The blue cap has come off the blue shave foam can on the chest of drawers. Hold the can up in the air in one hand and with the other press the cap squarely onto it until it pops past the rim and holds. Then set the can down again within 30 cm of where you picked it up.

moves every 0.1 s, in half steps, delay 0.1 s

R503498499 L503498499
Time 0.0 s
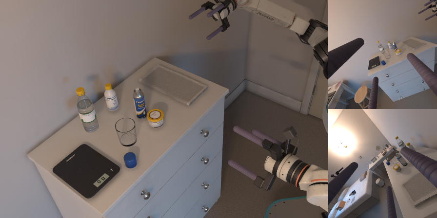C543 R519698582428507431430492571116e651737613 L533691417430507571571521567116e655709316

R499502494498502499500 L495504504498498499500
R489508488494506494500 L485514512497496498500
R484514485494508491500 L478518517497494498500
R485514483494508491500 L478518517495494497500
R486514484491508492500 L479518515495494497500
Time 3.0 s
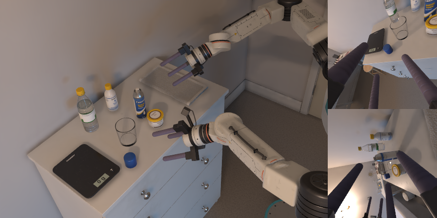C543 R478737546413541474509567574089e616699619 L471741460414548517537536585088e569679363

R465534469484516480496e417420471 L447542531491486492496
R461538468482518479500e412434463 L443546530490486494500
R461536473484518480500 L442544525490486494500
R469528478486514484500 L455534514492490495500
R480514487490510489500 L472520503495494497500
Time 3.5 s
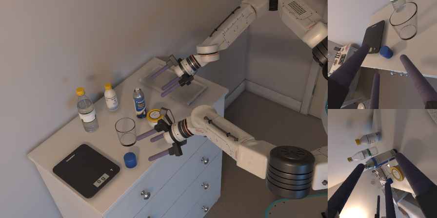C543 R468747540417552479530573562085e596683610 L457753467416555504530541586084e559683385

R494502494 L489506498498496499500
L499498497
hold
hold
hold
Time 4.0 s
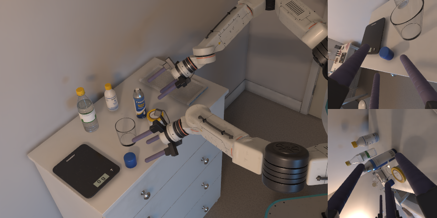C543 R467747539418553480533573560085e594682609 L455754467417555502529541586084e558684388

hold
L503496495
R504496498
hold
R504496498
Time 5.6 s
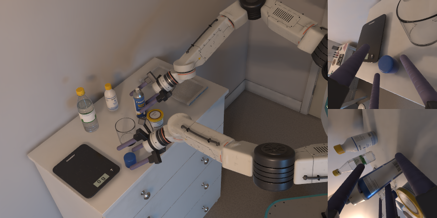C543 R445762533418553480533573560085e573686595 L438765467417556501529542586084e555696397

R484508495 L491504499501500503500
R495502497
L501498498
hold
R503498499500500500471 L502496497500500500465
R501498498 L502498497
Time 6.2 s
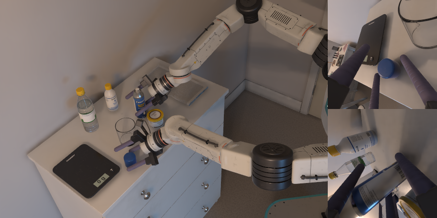C543 R442763533418553480533573559085e571687593 L437766467417555501529542586084e555698399

L501498498
hold
hold
hold
hold
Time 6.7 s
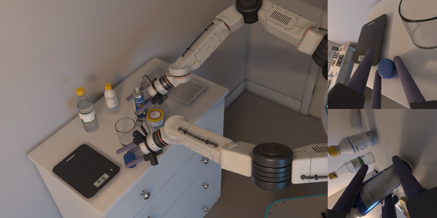C543 R442763533418553480533573559067e571687593 L437766467417555501529542586055e555698399

hold
L504498498500500500494
hold
L504496498
L504496498
hold
L504498498
hold
R504496498
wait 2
R503494499 L504494498
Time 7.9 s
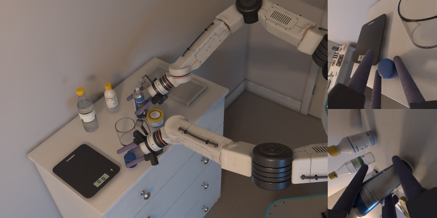C543 R442763533418553480533573559067e571687593 L437766467417555501529542586054e555698399

R503484499 L504478498
R504470498 L504456498502504501500
R505450492500496500500 L504428500500512500500
R507432485500492500500 L505404503500520500500
R513426468500484500500e502430478 L505392503501526498500
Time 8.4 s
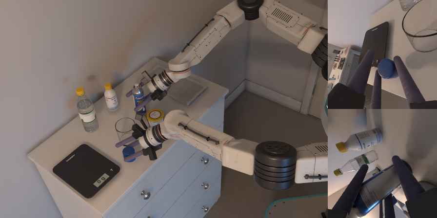C543 R442754532418553477531574560067e573680593 L437751468417555508536542583054e556690393

R520432454500478500500 L505394503501532498500
R525448438500476500500 L506394506502534501500
R530468427501476498500 L506394509502534501500
R532484423500476500500 L508398510500532500500
R532492423500478500500 L512400510500532500500
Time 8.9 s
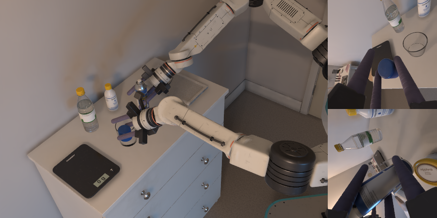C543 R449742515425553460517573566067e574665586 L438723470423555532559542569054e561679383

R535498423500478500500 L525408523500532500500
R535498418500476500500 L540414535500532500500
R534498420500476500500 L558436554500534500500
R534498424500478500500 L575464569500534500500
R528498442500482500500 L581486573500532500500
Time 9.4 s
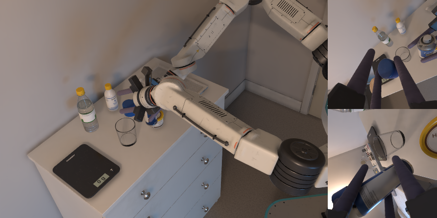C543 R459742493436553444502573568067e570659578 L452704484438555556579542545054e563675381

R519498462500488500500 L580494572502532501500
R512498481500494500500 L567500559503524499500
L548502540501514498500
L527500522
L510500506500502500500
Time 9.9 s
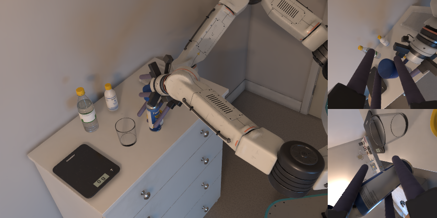C543 R460742489439553441499573568067e569657575 L464704497447555565585542533054e562677381

hold
hold
hold
hold
L503510499
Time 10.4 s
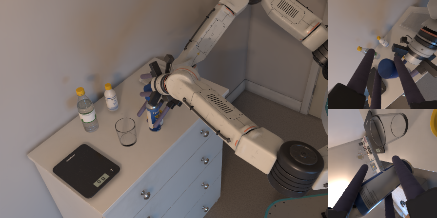C543 R460742489439553442499573568067e569657575 L464704497448555565585542533054e562677381

L503522499
R502498497 L503528499
L502526497
L504526498
L504526498500500500504
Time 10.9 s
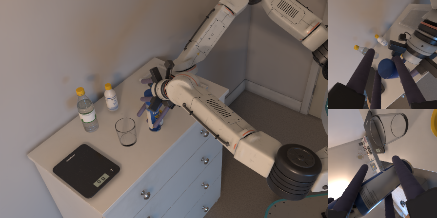C543 R460742489439553442499573568067e569657575 L464711497448555565585542533056e561680380

L504528498
L504528498
L504534498
L504540498
L504536498
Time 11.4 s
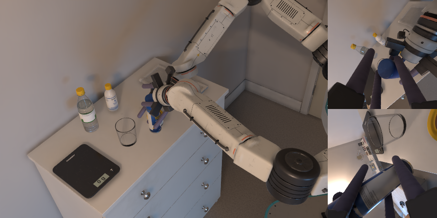C543 R460745489439554442499573569067e569659576 L464716497447554566584542533056e561683379

L504530498
L505514496
R507480497 L505500496
L504490498
L504486498
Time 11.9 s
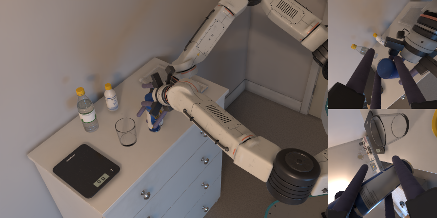C543 R460742489438553442498573568067e569658576 L464714497447555565585542533056e561682380

L504490498
L504494498
hold
hold
L504492498500500500514
hold
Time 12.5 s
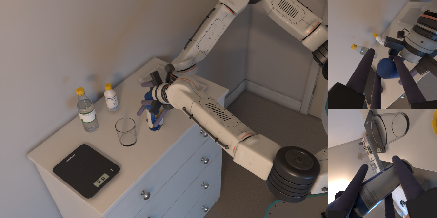C543 R460741489439553441498573568067e570657575 L464714497448555565585542533056e561682380

hold
hold
R502500501 L505498496
R498498515500506500500 L510490488
R490496534500512500500 L518478479
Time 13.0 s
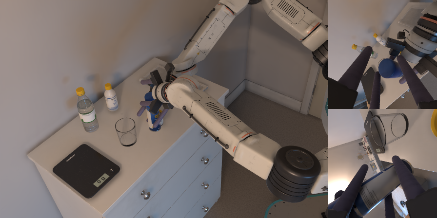C543 R460742490438553442499573568067e570658576 L464713497448555565585542532070e562681379

R479494560500518500500 L531464463
R469492582500526500500 L545456448
R466492594500532500500 L551458435
R465494596500532500500e508532531 L556470431500500500500
R462504597502532501500e503534525 L557484429
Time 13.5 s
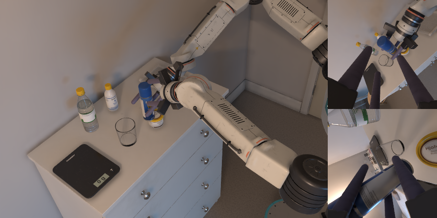C543 R451741510427553457515574566067e574664585 L474704484447555565585542533070e570676363

R465516592502532501500 L553494432
R472542577500530500500 L542498446
R479562560500528500500 L527500465
R488568537501518503500 L515500484
R496562517501508503500
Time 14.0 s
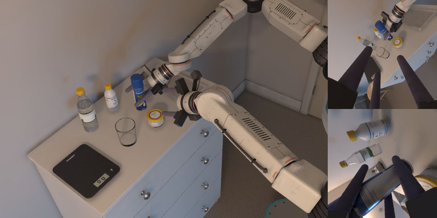C543 R442754532418553479532573560067e572680592 L485702470447555565585542533070e579676351

R502546504
R504530498500500500500
R505518496
R503510495500500500518
R502506497
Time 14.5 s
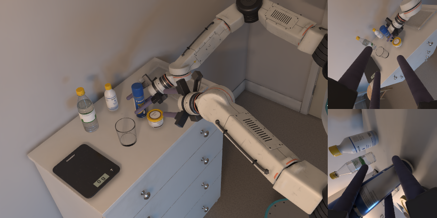C543 R442763533418553480533573559067e571687593 L485702471448555565585542533070e578676351

hold
hold
hold
hold
R518488502
R536476506
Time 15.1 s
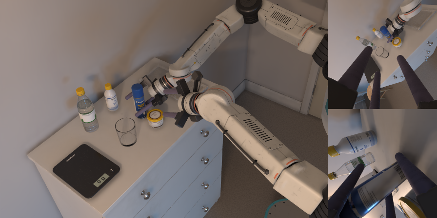C543 R443763533418553480533573559085e572687594 L485702471448555565585542533070e578676351

R559460512
R576448515e558472539
R585444519
R588444518
R586446517
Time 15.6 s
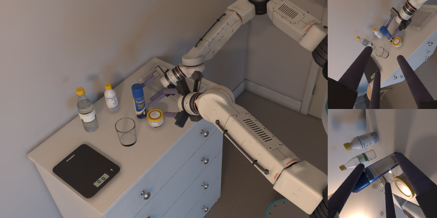C543 R461752537417553480533574559085e590683606 L485702471448555565585542533070e578676351

R580448516
R562458511
R541472507
R522486502
hold
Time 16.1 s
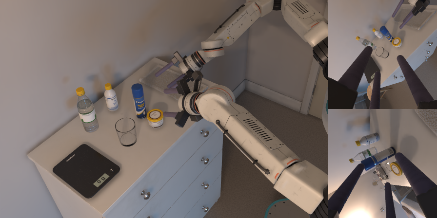C543 R477741541418553480533574559085e605687614 L485702471448555565585542533070e578676351

hold
hold
R503496499
hold
hold
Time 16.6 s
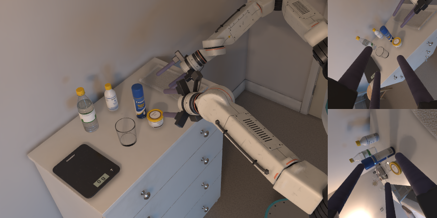C543 R477741541418553480533573559085e605687614 L485702471448555565585542533070e578676351

L502498497
hold
hold
hold
hold
hold
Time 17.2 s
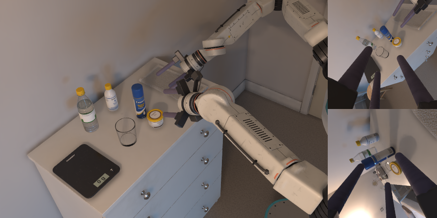C543 R477741541418553480533573559085e605687614 L485702471448555565585542533070e578676351

hold
hold
hold
hold
hold
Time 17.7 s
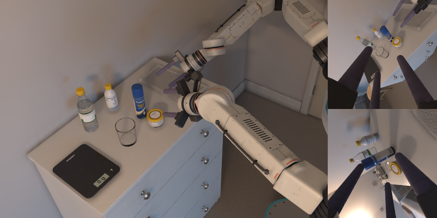C543 R477741541418553480533573559085e605687614 L485702471448555565585542533070e578676351

done
